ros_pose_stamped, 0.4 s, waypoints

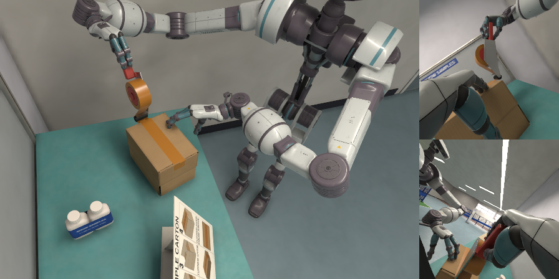R 543 -518 394, 15 65 -74, 22 71 67, 16, tips 20 42 152, 30 78 155, 5 79 155. L 478 -278 161, 46 -36 -81, -64 49 -59, 119, tips 21 14 152, 30 -130 154, 6 -130 154. Base. Camera 1120 206 1137, -54 -29 -79, -60 79 11
right_pose: {position: {x: 0.5426, y: -0.5177, z: 0.3936}, orientation: {x: 0.130, y: 0.925, z: 0.357, w: 0.029}}
right_gripper: {position: 0.0157}
right_thumb: {thumb_x: 0.0196, thumb_y: 0.0422, thumb_z: 0.1516}
right_index: {index_x: 0.0296, index_y: 0.0775, index_z: 0.1551}
right_middle: {middle_x: 0.0049, middle_y: 0.0790, middle_z: 0.1551}
left_pose: {position: {x: 0.4784, y: -0.2778, z: 0.1613}, orientation: {x: -0.420, y: 0.853, z: -0.278, w: 0.135}}
left_gripper: {position: 0.1190}
left_thumb: {thumb_x: 0.0211, thumb_y: 0.0141, thumb_z: 0.1517}
left_index: {index_x: 0.0298, index_y: -0.1296, index_z: 0.1536}
left_middle: {middle_x: 0.0058, middle_y: -0.1303, middle_z: 0.1544}
base: {forward: 0.0000, left: 0.0000, turn_left: 0.000}

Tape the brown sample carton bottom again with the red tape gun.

right_pose: {position: {x: 0.5344, y: -0.5500, z: 0.3684}, orientation: {x: 0.119, y: 0.870, z: 0.476, w: 0.045}}
right_gripper: {position: 0.0008}
right_thumb: {thumb_x: 0.0220, thumb_y: 0.0698, thumb_z: 0.1409}
right_index: {index_x: 0.0295, index_y: 0.0560, index_z: 0.1469}
right_middle: {middle_x: 0.0059, middle_y: 0.0654, middle_z: 0.1487}
left_pose: {position: {x: 0.4783, y: -0.2775, z: 0.1570}, orientation: {x: -0.421, y: 0.856, z: -0.270, w: 0.130}}
left_gripper: {position: 0.1089}
left_thumb: {thumb_x: 0.0212, thumb_y: 0.0141, thumb_z: 0.1520}
left_index: {index_x: 0.0301, index_y: -0.1275, index_z: 0.1543}
left_middle: {middle_x: 0.0059, middle_y: -0.1232, middle_z: 0.1555}
base: {forward: 0.0000, left: 0.0001, turn_left: 0.000}
